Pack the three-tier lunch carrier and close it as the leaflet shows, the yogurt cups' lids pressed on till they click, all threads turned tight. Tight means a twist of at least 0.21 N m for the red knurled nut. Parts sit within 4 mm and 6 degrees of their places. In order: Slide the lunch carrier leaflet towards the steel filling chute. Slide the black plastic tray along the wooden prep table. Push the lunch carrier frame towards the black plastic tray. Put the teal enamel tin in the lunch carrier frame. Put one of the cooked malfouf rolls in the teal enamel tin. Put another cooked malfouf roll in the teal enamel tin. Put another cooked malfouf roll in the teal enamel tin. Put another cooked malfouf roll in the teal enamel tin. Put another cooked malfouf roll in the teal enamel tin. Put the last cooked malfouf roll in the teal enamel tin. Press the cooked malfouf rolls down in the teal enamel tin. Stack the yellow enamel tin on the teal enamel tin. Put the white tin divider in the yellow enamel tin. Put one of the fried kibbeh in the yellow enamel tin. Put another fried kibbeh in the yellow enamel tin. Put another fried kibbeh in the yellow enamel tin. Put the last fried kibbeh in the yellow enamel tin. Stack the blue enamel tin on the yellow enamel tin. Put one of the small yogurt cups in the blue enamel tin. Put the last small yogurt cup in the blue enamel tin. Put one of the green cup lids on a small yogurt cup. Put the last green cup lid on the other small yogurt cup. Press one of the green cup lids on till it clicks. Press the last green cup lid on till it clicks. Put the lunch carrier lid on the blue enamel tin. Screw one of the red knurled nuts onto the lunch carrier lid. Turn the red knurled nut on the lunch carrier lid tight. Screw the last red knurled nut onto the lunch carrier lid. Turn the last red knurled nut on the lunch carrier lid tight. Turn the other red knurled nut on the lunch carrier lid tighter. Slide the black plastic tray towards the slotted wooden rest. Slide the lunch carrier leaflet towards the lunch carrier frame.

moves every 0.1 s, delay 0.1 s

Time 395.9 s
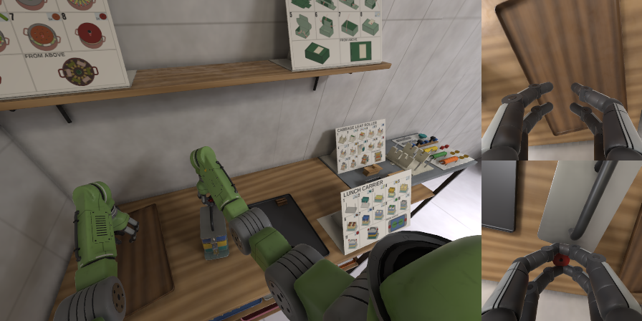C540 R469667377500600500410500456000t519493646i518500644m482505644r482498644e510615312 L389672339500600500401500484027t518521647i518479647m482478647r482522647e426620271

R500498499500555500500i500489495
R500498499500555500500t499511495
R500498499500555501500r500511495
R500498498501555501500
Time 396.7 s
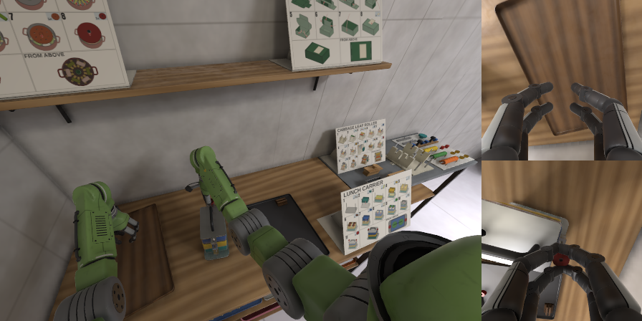C540 R469667377500600500462500593000t519492646i518499644m482505645r482498644e509617312 L389672338500600500401500484027t518521647i518479647m482478647r482522647e426620271

R499498498500531501500
R500498498501517501500
Ri500488494r500511494
R499498499500501500500
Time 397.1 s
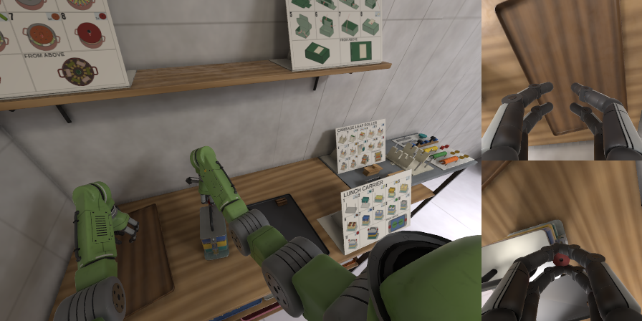C540 R469667377500600500510500599000t519493647i518500644m482506645r482499644e509618312 L389672338500600500401500484027t518521647i518479647m482478647r482522647e426620271

hold
Rm500487494r500511494
hold
hold
Rt500507496i500494496m500492496r500505497
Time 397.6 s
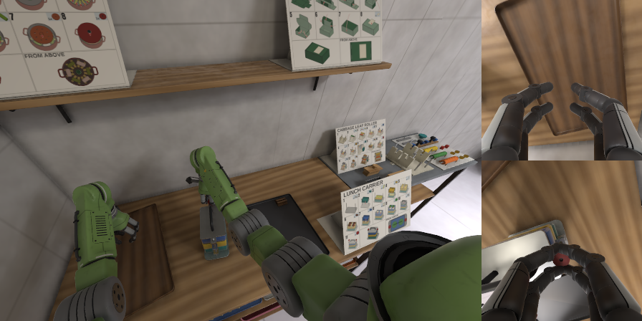C540 R469667378500600500511500599000t519493647i518500645m482505645r482499644e509617313 L389672339500600500401500484027t518521647i518479647m482478647r482522647e426620271

Rt500498498i500507500m500503500r500494501
Rt500491500i500516502m500510502r500486503
Rt499490501i500518503m500512502r500485503
Rt499491501i500517503m500512502r500485503
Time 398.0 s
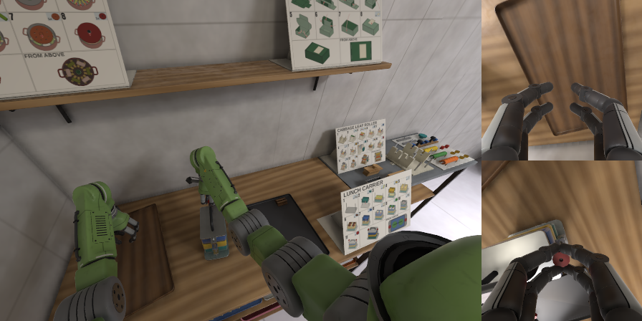C540 R469667378500600500511500599003t519488646i518508645m482510646r482492645e509617312 L389672339500600500401500484027t518521647i518479647m482478647r482522647e426620271

R500499498t500497500i500507501m500505501r500489501
Ri500501500m500501500r500490501
R500498497t500501500
R500492496500498500500r500491501
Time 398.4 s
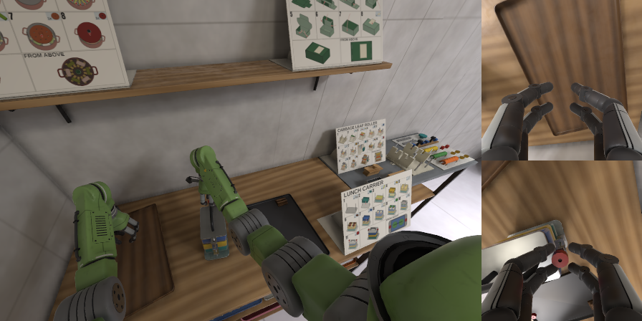C540 R469667378500600500511500599019t519483646i518518647m482518647r482485646e509617312 L389672338500600500401500484027t518521647i518479647m482478647r482522647e426620271

R501486496500494500500m500499500r500491501
R501487497500480500500r500493501
R501492498500464500500r500496501
R501494499500453500500r500504500
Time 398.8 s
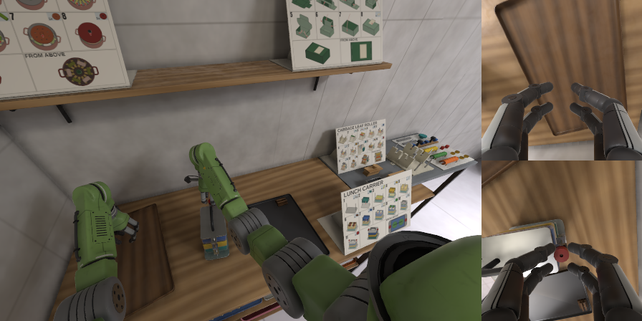C540 R469662378500600500481500598018t518484647i518517647m482517647r482477647e509616313 L389672339500600500401500484027t518521647i518479647m482478647r482522647e426620271

R502495499500448500500r500506500
R502498499500446500500r500506499
R502499499500446500500
R501498499500446500500r500502500
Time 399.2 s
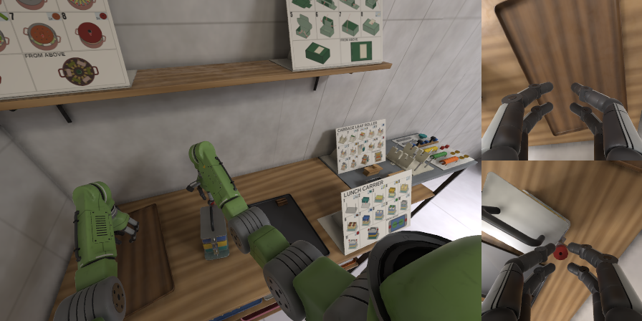C540 R469661377500600500423500563018t518484647i518517647m482517647r482482647e509615313 L389672338500600500401500484027t518521647i518479647m482478647r482522647e426620271

R501499498500445500500
R502499498500445500500
R502499499500446500500
R501499499500446500500
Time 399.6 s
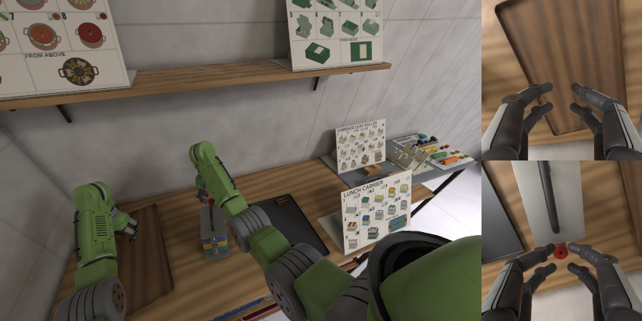C540 R469661377500600500401500487018t518484647i518517647m482517647r482483647e510613313 L389672339500600500401500484027t518521647i518479647m482478647r482522647e426620271

R501499499500445500500
R501499499500445500500
R502499499500446500500
R502499499501446500500
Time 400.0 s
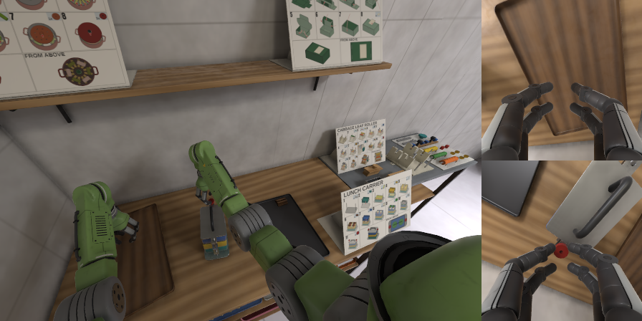C540 R469661377500600500442500418018t518484647i518517647m482517647r482483647e510611313 L389672339500600500401500484027t518521647i518479647m482478647r482522647e426620271

R501499498501446500500
R501499498500446500500
R501499499500445500500
R501499499500445500500
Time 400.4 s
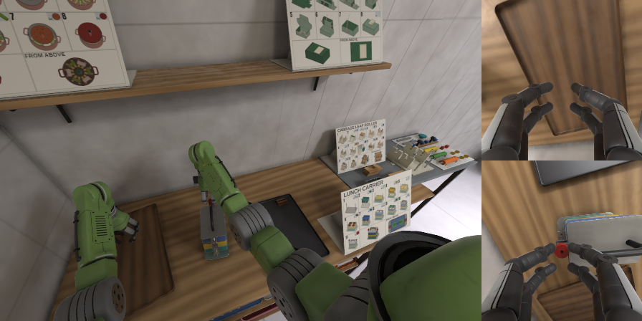C540 R469661377500600500520500402018t518484647i518517647m482517647r482483647e510609312 L389672339500600500401500484027t518521647i518479647m482478647r482522647e426620271

R502499499500446500500
R502499499500446500500
R501499499500446500500
R501500499500445500500
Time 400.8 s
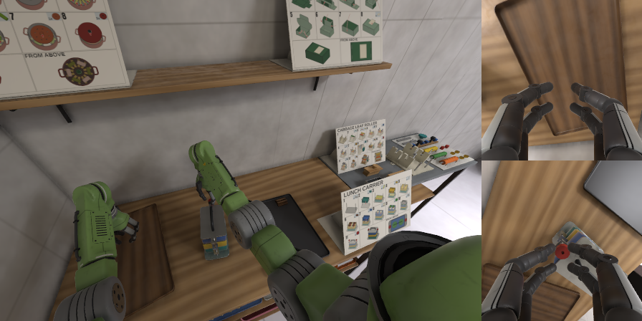C540 R469661377500600500585500448018t518484647i518517647m482517647r482483647e510606312 L389672339500600500401500484027t518521647i518479647m482478647r482522647e426620271

R501502499500446501500
R501504498500450501500
R502505498500457500500e500489501 Le499500502
R502508499500472500500e500493501
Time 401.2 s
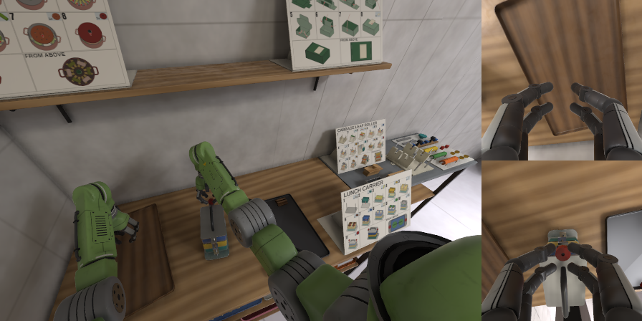C540 R469663377500600500597500522018t518484647i518517647m482517647r482483647e510603312 L389672339500600500401500484027t518521647i518479647m482478647r482522647e426620271

R501511499500488500500e500501502
R501509498500496500500e500504501
Re500500501
hold
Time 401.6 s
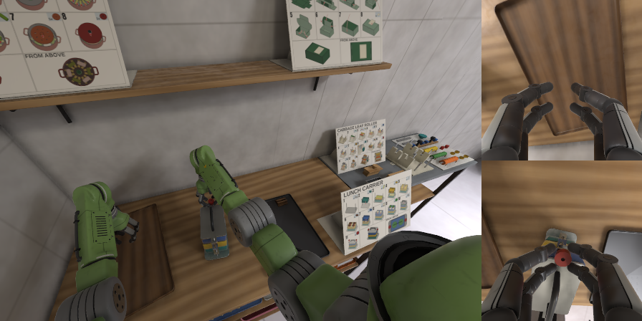C540 R469667377500600500591500541018t518484647i518517647m482517647r482483647e510603312 L389673339500600500401500484027t518521647i518479647m482478647r482522647e426621271

hold
R502499499
hold
Rt500505500i500494500m500495500r500506500
hold
Rt500505500i500494500m500494500r500506500
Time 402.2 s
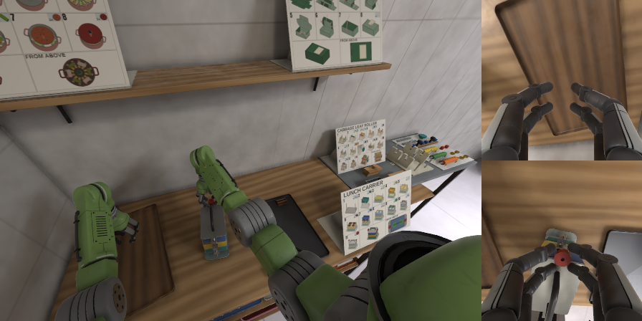C540 R469667378500600500592500540013t518486647i518515647m482515647r482485647e510603312 L389673339500600500401500484027t518521647i518479647m482478647r482522647e426621271

Rt500505500i500494500m500494500r500506500
Rt500505500i500494500m500497500r500506500
Rt500505500i500494499m500500499r500501499
R501499499500506500500i500497499m500497499r500503499
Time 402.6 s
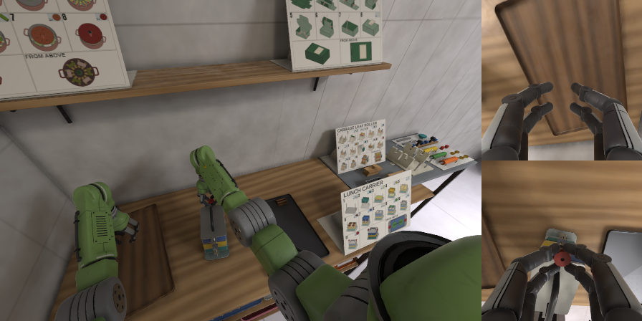C540 R469667378500600500592500540000t518492647i518508647m482511648r482490648e510603312 L389673339500600500401500484027t518521647i518479647m482478647r482522647e426621271

R501499499500516500500t500503498i500494497m500491497r500508496
R501499499501530500500t500506497i500490495m500486495r500513495
R501499499501543500500t500506496i500488494m500485494r500514494
R501499499500551501500t500507496m500485493
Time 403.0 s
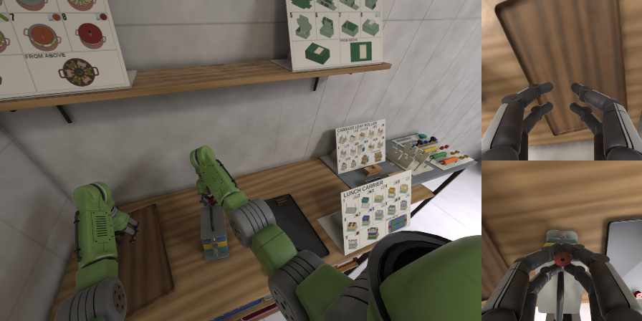C540 R469667377500600500599500517000t518493646i518506646m482510647r482492647e510604311 L389673339500600500401500484027t518521647i518479647m482478647r482522647e426621271

R501499499500554501500t500508496i500487494m500484493r500514493
R501498499500554500500t500509496i500485493m500483492r500514493
R500498499500553500500t500510496m500483492r500514493
R500498499500553500500i500485492
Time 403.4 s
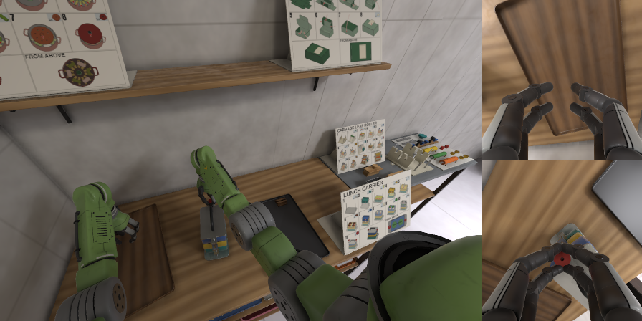C540 R469667377500600500582500442000t519494646i518506646m482508646r482496645e510608312 L389673339500600500401500484027t518521647i518479647m482478647r482522647e426621271

R500498498500554500500r500514493
R500498498501554500500i500484492m500483492
R500498499500554500500t499510495
R500498499500554500500
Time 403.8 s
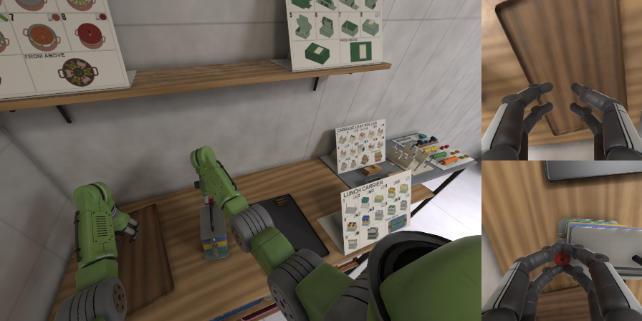C540 R469667377500600500505500400000t519494646i518505646m482507646r482496645e510611311 L389673338500600500401500484027t518521647i518479647m482478647r482522647e426621271

R500498499500554500500
R500498499500554500500
R500498499500553500500
R500498499500553500500
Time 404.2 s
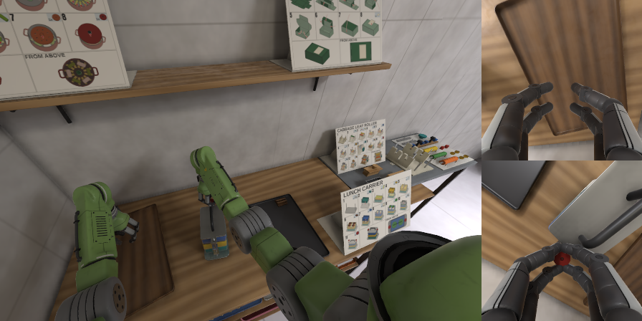C540 R469667377500600500439500421000t519494646i518505646m482507646r482496645e510613312 L389673339500600500401500484027t518521647i518479647m482478647r482522647e426621271

R500498499500553500500
R500498499500553500500
R500498499501554500500
R500498499501554500500
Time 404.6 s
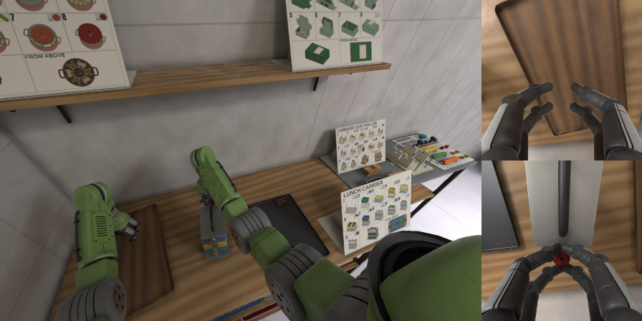C540 R469667377500600500400500499000t519494646i518505646m482507646r482496645e510615312 L389673339500600500401500484027t518521647i518479647m482478647r482522647e426621271

R500498499500554501500r500515493
R500498499500554501500
R500498499500553500500
R500498499500553500500
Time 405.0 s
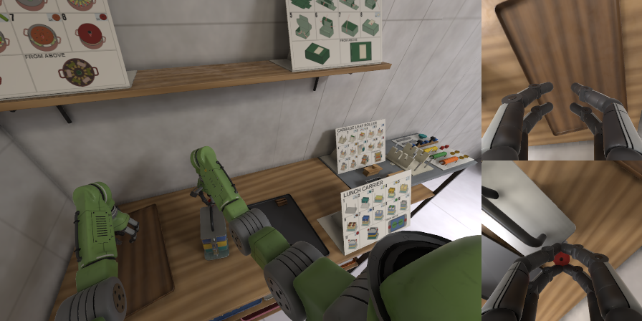C540 R469667377500600500430500572000t519494646i518505646m482507646r482496646e509616312 L389673339500600500401500484027t518521647i518479647m482478647r482522647e426621271

R500498499501554500500
R500498499501548500500
R500498499500536500500
R500498499500523500500
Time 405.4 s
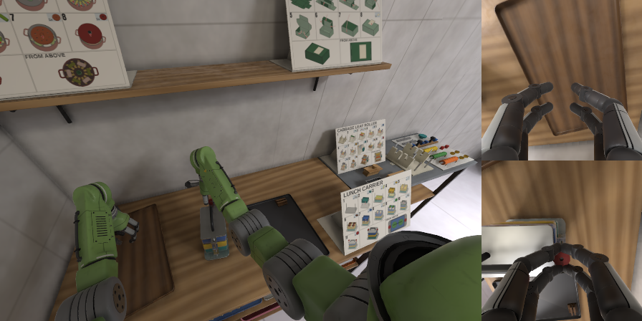C540 R469667377500600500490500600000t519494646i518505646m482507646r482496646e509617312 L389673339500600500401500484027t518521647i518479647m482478647r482522647e426621271

hold
hold
hold
R500498499500500501500t500508496i500487494m500486493r500512494
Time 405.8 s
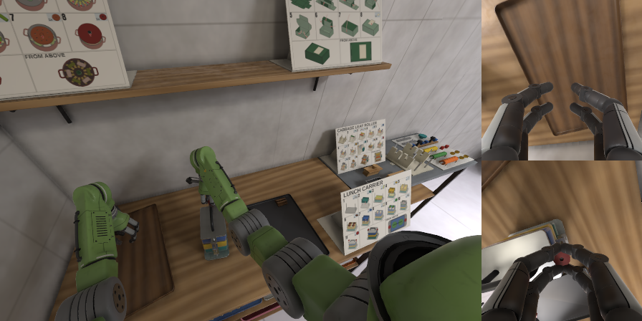C540 R469667377500600500511500599000t519494646i518505646m482507646r482496646e509617312 L389673339500600500401500484027t518521647i518479647m482478647r482522647e426621271

Rt500501498i500497497m500495496r500503497
Rt500493500i500507500m500506499r500492500
Rt499490501i500511501m500509500r500488501
Ri500511502m500509501r500487502
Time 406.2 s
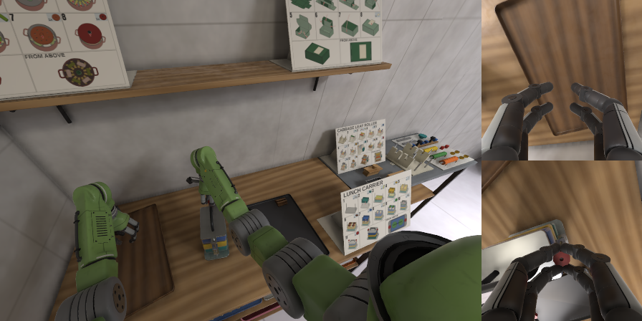C540 R469667377500600500512500599001t519490646i518507645m482509645r482493645e510617312 L389673338500600500401500484027t518521647i518479647m482478647r482522647e426621271

Ri500508501r500489501
Ri500503500r500491501
hold
R501496497500498500500r500492502
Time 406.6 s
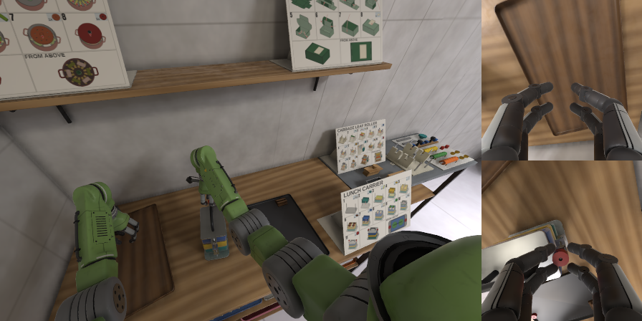C540 R469667378500600500511500599017t518484647i518517646m482517646r482485646e510617312 L389673338500600500401500484027t518521647i518479647m482478647r482522647e426621271

R501490496500496500500r500492502
R501488497501485500500
R501491498501469500500
R502494498500457499500r500503500
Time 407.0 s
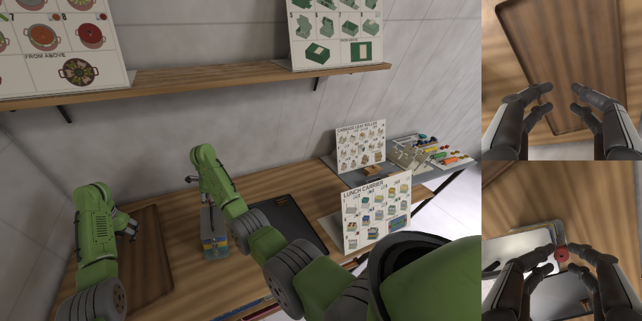C540 R469663377499600501494499600017t518483647i518516646m482517646r482478647e510617312 L389673338500600500401500484027t518521647i518479647m482478647r482522647e426621271

R502495499500450499500r500505499
R501497500500447500500r500505499
R501498499499446500500r500503499
R502499499500446500500r500502500
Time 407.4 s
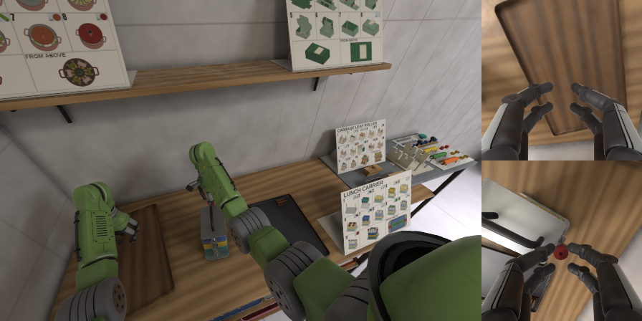C540 R469662377500600500428500569017t518483647i518516646m482517646r482482647e510615312 L389673339500600500401500484027t518521647i518479647m482478647r482522647e426621271

R502499499500446500500
R501499498500446500500
R501499498500446500500
R501499499500446500500
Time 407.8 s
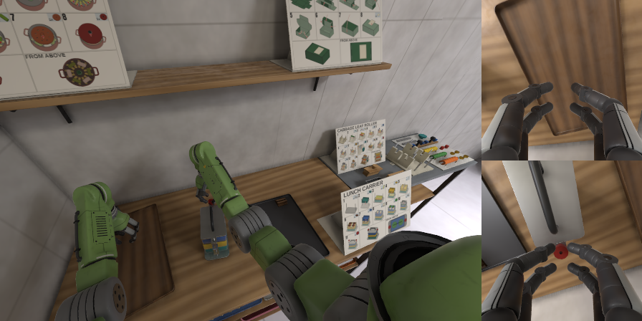C540 R469662377500600500401500485017t518483647i518516646m482517646r482483647e510613312 L389673339500600500401500484027t518521647i518479647m482478647r482522647e426621271

R501498499500446500500
R502499499500446500500
R502500499500445500500
R502499498500446500500
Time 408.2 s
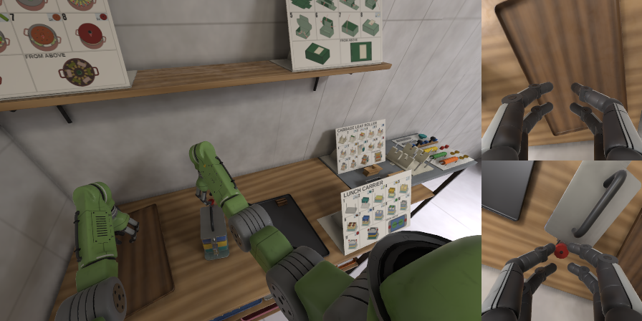C540 R469662377500600500436500424017t518483647i518516646m482517646r482484647e510611312 L389673339500600500401500484027t518521647i518479647m482478647r482522647e426621271

R501498499501446500500
R501499499500446500500
R501500498500446500500
R501499499500446500500
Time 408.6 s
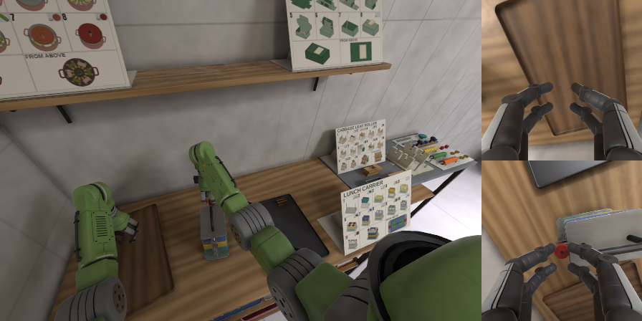C540 R469662377500600500512500401017t518483647i518516646m482517646r482484647e510609312 L389673339500600500401500484027t518521647i518479647m482478647r482522647e426621271

R501499499500446500500
R501498499500446501500
R502499498500446500500
R502500499500446500500
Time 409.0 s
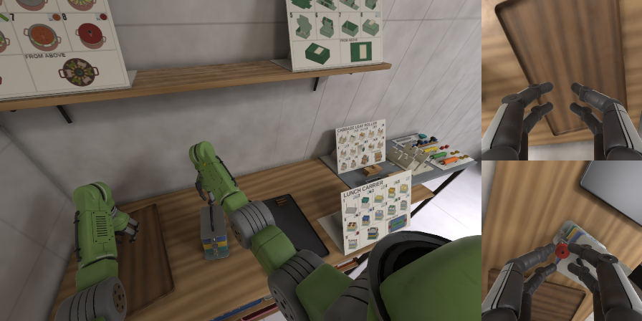C540 R469662377500600500580500440017t518483647i518516646m482517646r482484647e510606312 L389673339500600500401500484027t518521647i518479647m482478647r482522647e426621271

R501502498500446500500
R501503499500449501500
R502504499500453500500
R502506499500464500500
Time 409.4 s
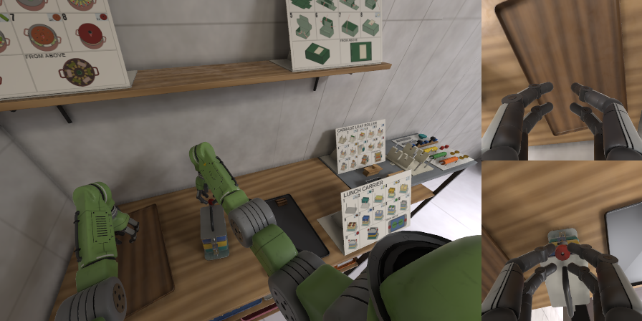C540 R469663377500600500599500514017t518483647i518516646m482517646r482484647e510603312 L389673339500600500401500484027t518521647i518479647m482478647r482522647e426621271

R501510498500480500500
R501510499500492501500
R501505499
hold
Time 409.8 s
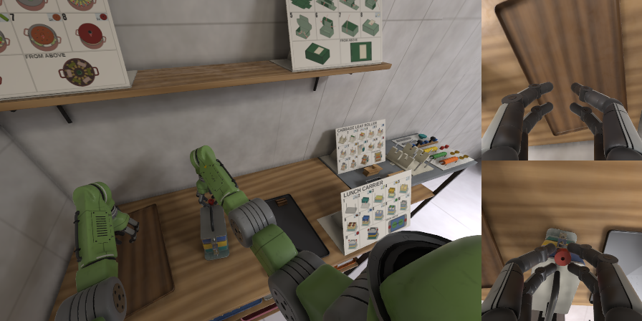C540 R469667377500600500591500541017t518483647i518516646m482517646r482484647e510604312 L389673339500600500401500484027t518521647i518479647m482478647r482522647e426621271

hold
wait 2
Rt500506500i500496500m500495500r500505500
hold
Rt500506500i500496500r500506500
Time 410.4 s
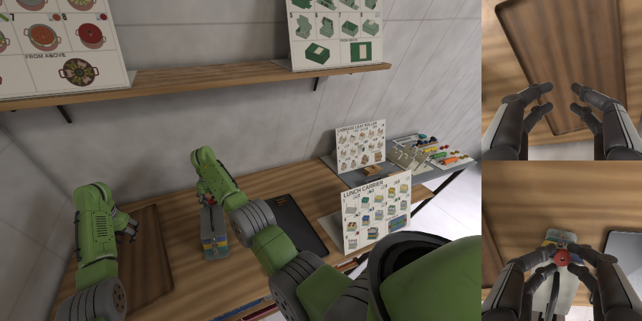C540 R469667377500600500591500540013t518486647i518515646m482515647r482485647e510604312 L389673339500600500401500484027t518521647i518479647m482478647r482522647e426621271

Rt500506500i500495500m500495500r500506500
Rt500506500m500495500r500506500
Rt500506500i500495500m500499500r500506500
R502499499501506500500t500501499i500495500r500501499
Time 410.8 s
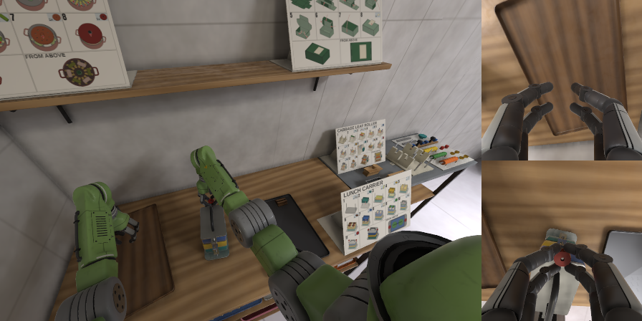C540 R469667377500600500591500540002t518493647i518510647m482511647r482491647e510604312 L389673339500600500401500484027t518521647i518479647m482478647r482522647e426621271

R502499499501517500500t500503498i500497499m500495498r500505498
R502500499500530500500t500507496i500492496m500488496r500511495
R501499499500543500500t500512495i500487493m500483493r500516493
R501499499500551500500t500512494i500486492m500483492r500516491
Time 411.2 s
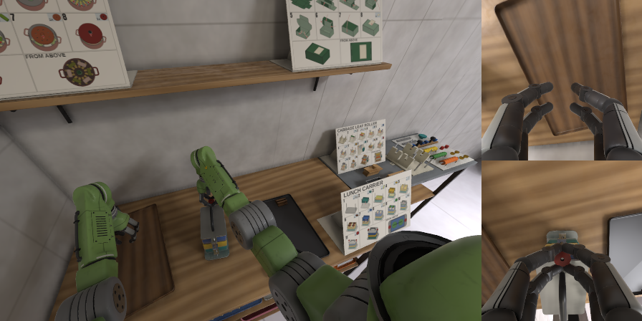C540 R469667377500600500600500508000t518495646i518507646m482508646r482495646e511605311 L389673339500600500401500484027t518521647i518479647m482478647r482522647e426621271

R501498499500553500500t500511495i500487493r500515492
R501498499500554500500i500488494
R501497498500553500500
R501497498500553500500
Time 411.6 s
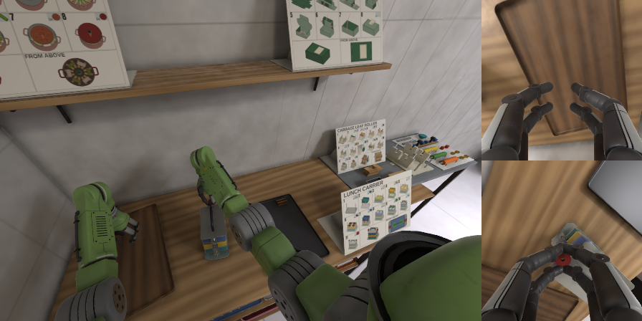C540 R469667377500600500575500434000t519499645i518505644m482505645r482498645e510608311 L389673338500600500401500484027t518521647i518479647m482478647r482522647e426621271

R501498498500554500500
R501497498500554500500
R501497498500554500500
R501498498500553500500
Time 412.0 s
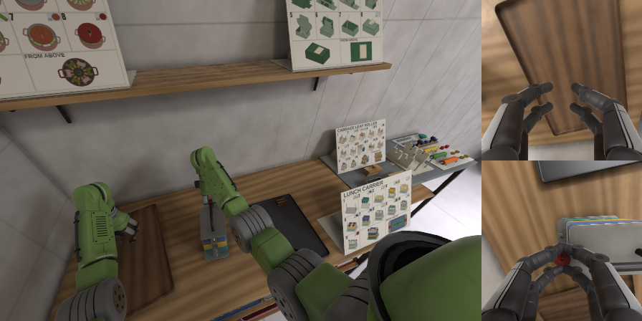C540 R469667377500600500495500400000t519498645i518504644m482505645r482498645e510612311 L389673338500600500401500484027t518521647i518479647m482478647r482522647e426621271

R501498498500554500500
R500497498500554500500
R500497498500553500500
R501497499501553500500t499510495
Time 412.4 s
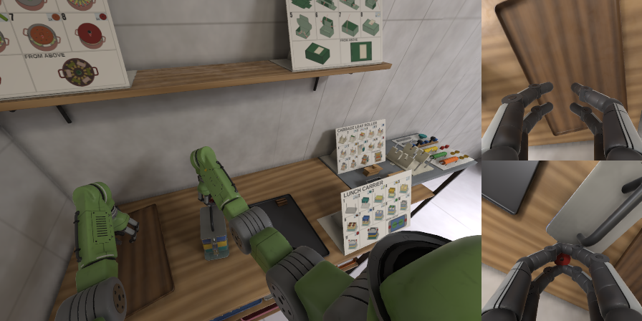C540 R469667377500600500431500427000t519498646i518504644m482505645r482498645e510613311 L389673338500600500401500484027t518521647i518479647m482478647r482522647e426621271

R501497499501554500500
R501497498500554500500
R501497499500553501500
R501498499500553501500
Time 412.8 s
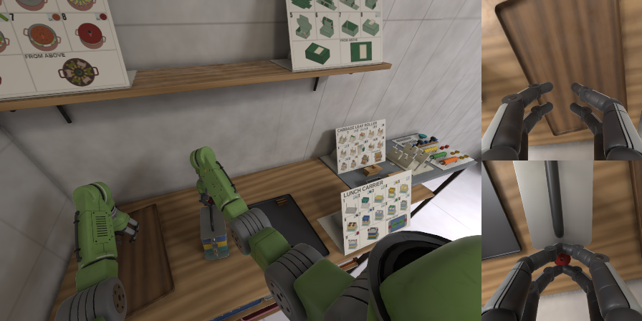C540 R469667377500600500400500499000t519498646i518505645m482505645r482498645e510615312 L389673338500600500401500484027t518521647i518479647m482478647r482522647e426621271

R501497499500554500500
R501497499500554500500
R501497499501554500500
R501497499501554500500
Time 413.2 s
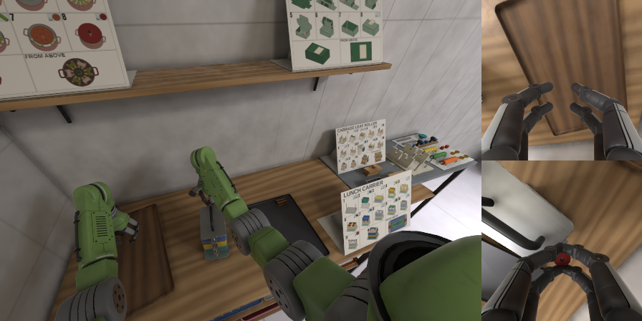C540 R469667377500600500438500579000t519498646i518504645m482504645r482498645e510617312 L389673338500600500401500484027t518521647i518479647m482478647r482522647e426621271

R501497499500553500500
R501497499500547500500
R501497499501537500500
R501497499501523500500
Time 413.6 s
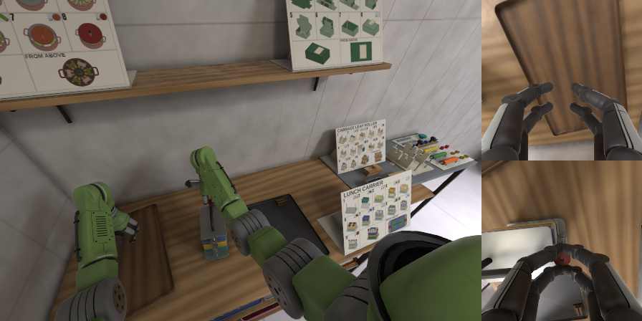C540 R469667377500600500496500600000t519498646i518504645m482504645r482498645e510617312 L389673338500600500401500484027t518521647i518479647m482478647r482522647e426621271

R501497499500510500500
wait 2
Rm500488494
Rt499504497i500494496m500493496r500506496
Rt499494500i500504500m500504500r500495500
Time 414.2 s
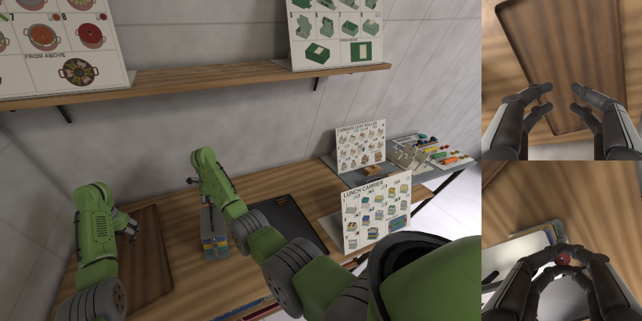C540 R469667377500600500511500599000t519498646i518504645m482504645r482498645e510617312 L389673338500600500401500484027t518521647i518479647m482478647r482522647e426621271

Rt499487501i500511502m500511502r500487502
Rt499485502i500513503m500512502r500486502
Rt499487501i500512503m500512502r500487502
Rt500496500i500505501m500505501
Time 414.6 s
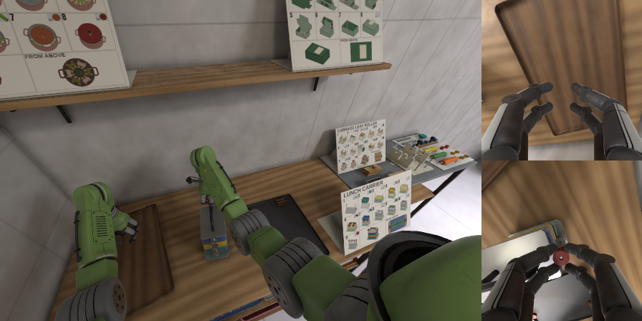C540 R469667378500600500511500599017t518483647i518516647m482516646r482486646e510617312 L389673338500600500401500484027t518521647i518479647m482478647r482522647e426621271

R502501498500500500500i500501500m500501500r500495501
R501500498t500502500
R501494497500498500500
R501489496500492500500
